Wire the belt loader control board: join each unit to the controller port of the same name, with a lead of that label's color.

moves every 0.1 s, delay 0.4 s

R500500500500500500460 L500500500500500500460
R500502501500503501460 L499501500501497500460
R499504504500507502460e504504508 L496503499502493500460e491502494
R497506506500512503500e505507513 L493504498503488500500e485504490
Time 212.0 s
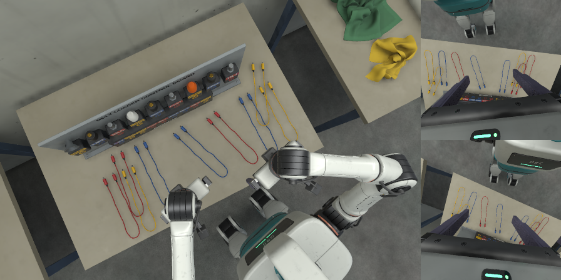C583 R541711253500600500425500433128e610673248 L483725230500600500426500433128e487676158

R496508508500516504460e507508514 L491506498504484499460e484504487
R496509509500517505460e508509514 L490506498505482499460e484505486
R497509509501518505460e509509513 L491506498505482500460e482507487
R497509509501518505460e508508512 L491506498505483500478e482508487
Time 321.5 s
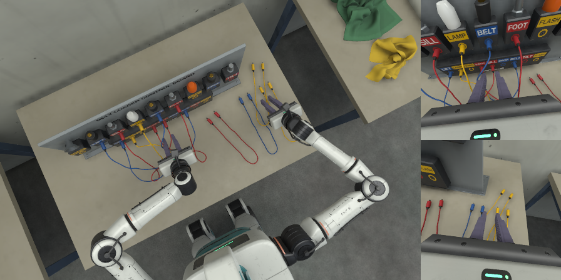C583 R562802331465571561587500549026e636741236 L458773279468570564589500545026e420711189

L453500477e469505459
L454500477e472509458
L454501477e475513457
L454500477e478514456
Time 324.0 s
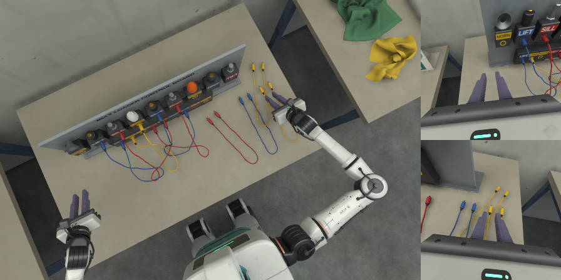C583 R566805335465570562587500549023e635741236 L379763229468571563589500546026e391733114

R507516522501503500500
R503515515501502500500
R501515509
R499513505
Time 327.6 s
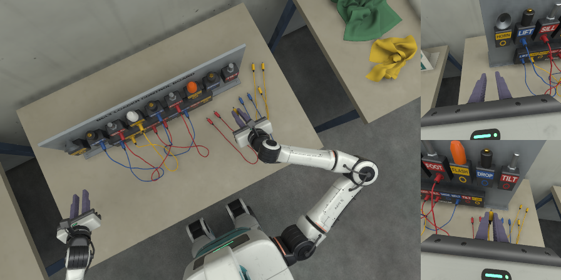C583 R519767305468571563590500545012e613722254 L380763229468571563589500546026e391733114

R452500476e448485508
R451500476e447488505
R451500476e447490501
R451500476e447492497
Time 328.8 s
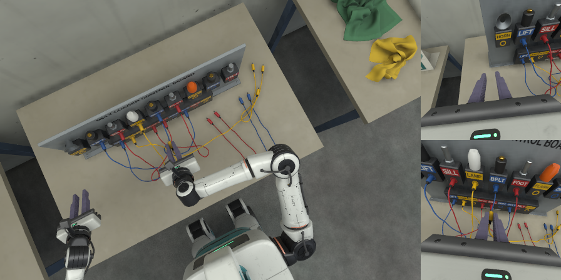C583 R456765273469571563590500544012e544709254 L379763229468571563589500546026e391733114

R486546518
R491549522
R492547522
R492537521
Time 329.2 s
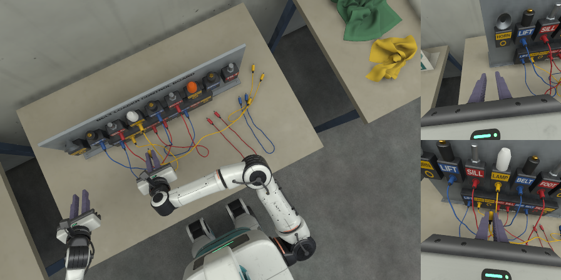C583 R438773268468571563589500545012e529716249 L379763229468571563589500546026e391733114

R493526521
R493516519
R492508517
R495503510
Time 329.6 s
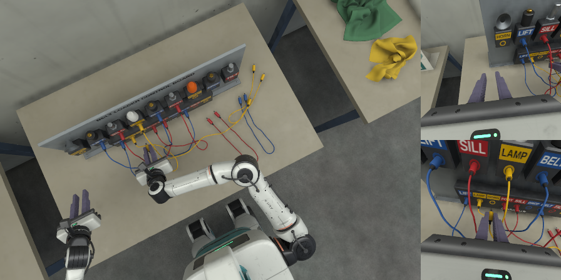C583 R433794277468571563589500545012e526728251 L380763229468571563589500546026e391733114

hold
hold
hold
R498500504
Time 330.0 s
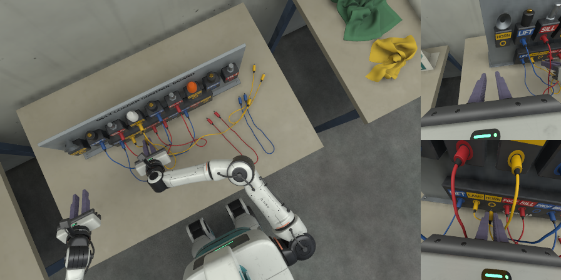C583 R430800285468571563589500545012e524732250 L379763229468571563589500546026e391733114

R497500508
R496500509
R495500509
R495500509
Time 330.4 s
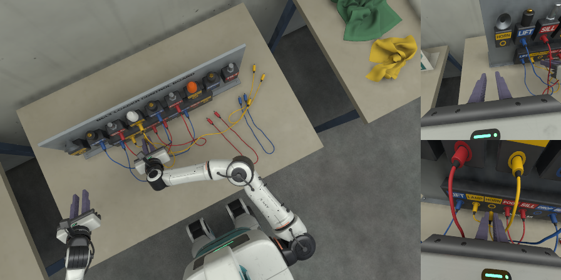C583 R430800285468571563589500545012e524733250 L380763229468571563589500546026e391733114

R495500510
R495500511
R495500512
hold
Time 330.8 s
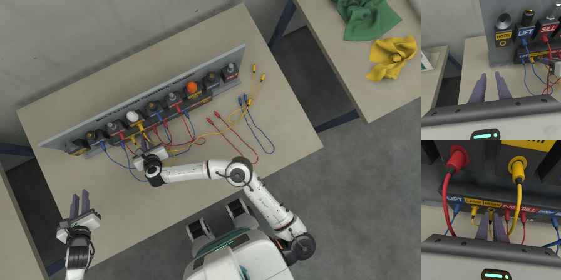C583 R428800288468571563589500545012e522734249 L380763229468571563589500546026e391733114

hold
R499500504
R501499500
R501499499
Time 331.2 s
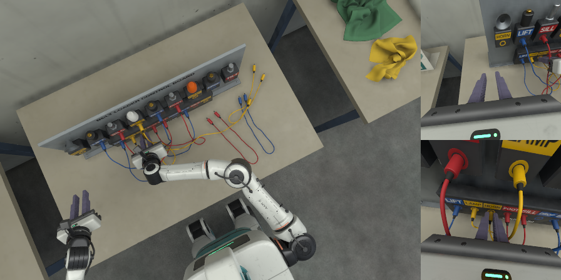C583 R427800290469572562589500545012e522735249 L380762229468570563589500546026e391733114

R501499499
R501499499
hold
R501499499500500499514
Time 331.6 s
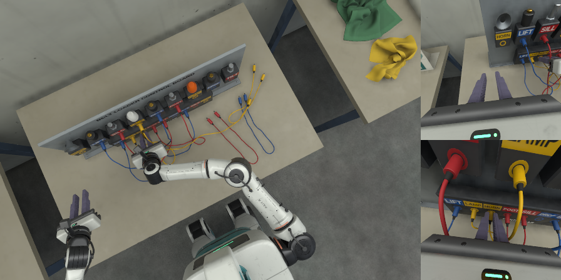C583 R427800290468571563589500545012e522734249 L379763229468571563589500546026e391733114

hold
hold
hold
R501498498
R505491490
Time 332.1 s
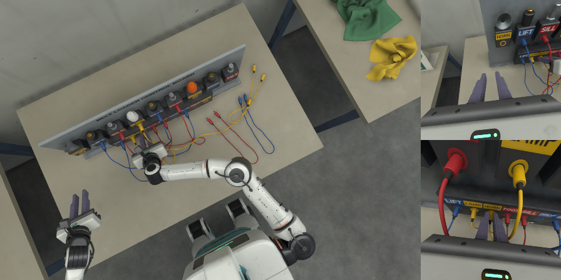C583 R427800290468571563589500546012e522734249 L379763229468571563589500546026e391733114

R509482481
R513472475e509474502
R515466474
R516460473
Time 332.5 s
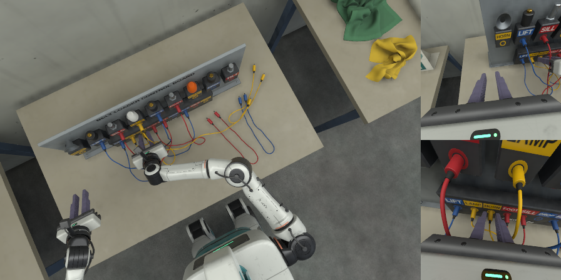C583 R428799289468571563589500545026e523733250 L379763229468571563589500546026e391733114

R517458474 L502500501500501500497
R522458477 L514500506499504500500
R528460483 L528500512498507500500
R537469495 L541500518498510500500
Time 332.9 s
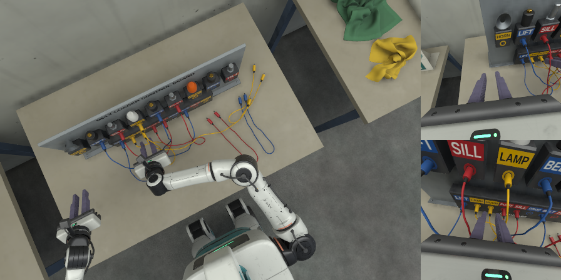C583 R434786278468571563589500546026e528721251 L379763229468571563589500546026e391733114

R545481507 L549501521498513500500
R549491517e548490514 L553501522498514501500e499483526
R549497522 L554501523498514501500e501481529
R549500524 L554501522497514500500e502482532
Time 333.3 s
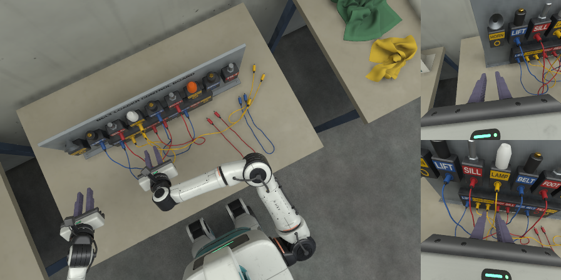C583 R445768270468571563589500546026e539710253 L388763233472572564592501539024e390731119

R549501524 L553501522497514500500e503485534
R549501524 L552500522498514500500e506485535
R549500524 L552501521498515500500e509485536
R548500524 L552500521498515500500
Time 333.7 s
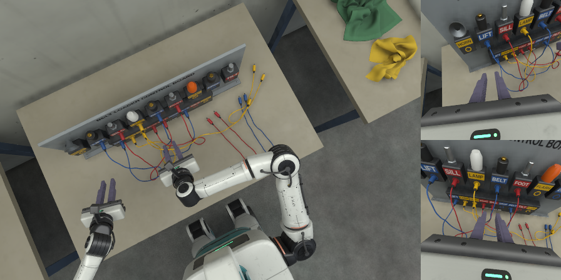C583 R465765277468571563589500546026e561708259 L411763243485574566598503519023e390723132

R548500524 L553501521498514500500
R548500524 L553501521497514500500
R548500523e550515487 L553501521497514500500e518490540
R548500523e548515483 L552501521498514500500e521491538
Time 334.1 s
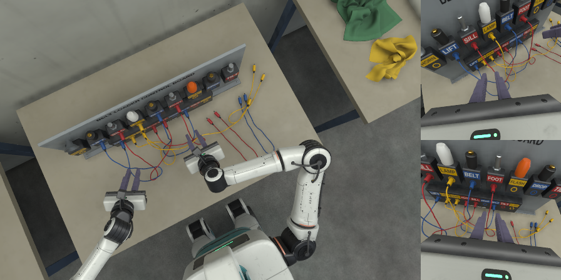C583 R487765288468571563589500546026e585712261 L433764253499577564600504497023e394716148

R548500523e545517481 L552501520498514500500
R549499523 L552502521498514500500
R549499522 L551505522498514500500
R549499521 L548511522498514500500
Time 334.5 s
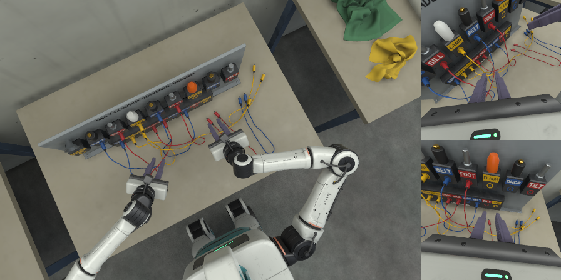C583 R510765300468571563589500546026e607719256 L459764263513580559596503474023e402712166

R549498521 L544517522498514500500
R549497521 L541523521498514500500
R549498521 L537527521499514500500
R550498521 L533531521499513500500
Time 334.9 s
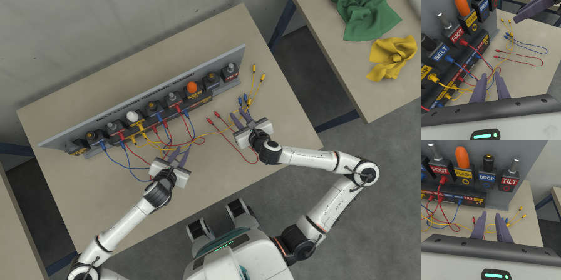C583 R529765309468571563589500546026e624728246 L479766272523582553590503456023e413713184

R549498520 L530533521498512501500
R548498520 L527533519498511501500
R545498519 L523533517499509500500
R535498514 L518533514
